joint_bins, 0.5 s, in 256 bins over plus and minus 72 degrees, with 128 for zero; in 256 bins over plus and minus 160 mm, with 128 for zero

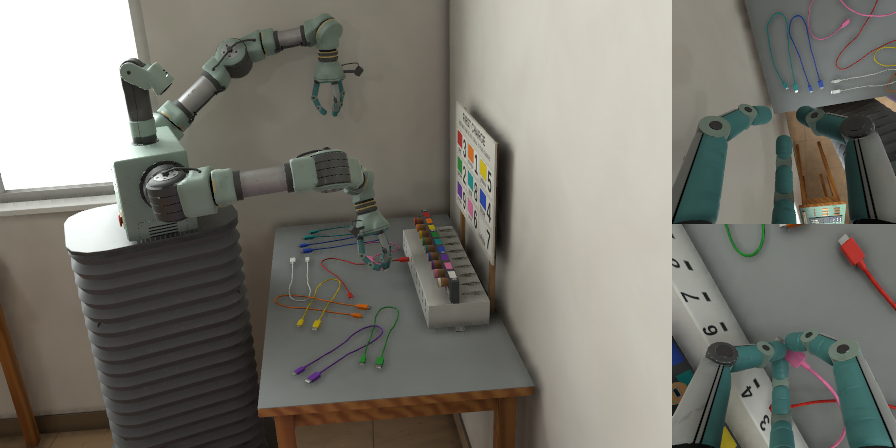R joints 96 20 -120 82 116 -101 -3, 568 -213 60, 6 -42 -91, -12 90 -42, 6, tips 0 -6 140, 13 2 143, -14 3 143. L joints 130 10 -134 44 -81 121 -110, 600 177 407, 0 0 -100, 0 -100 0, 30, tips 0 23 147, 20 -11 147, -20 -11 147. Torso joints 326. Camera -118 -1737 902, 32 86 -39, 93 -37 -7

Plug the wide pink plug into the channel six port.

123 130 127 127 121 131 125 8 128 118 133 141 135 136 115 134 136 128 128 128 128 128 128 128 55 128 128 128 128 128 128 128 128 128 128
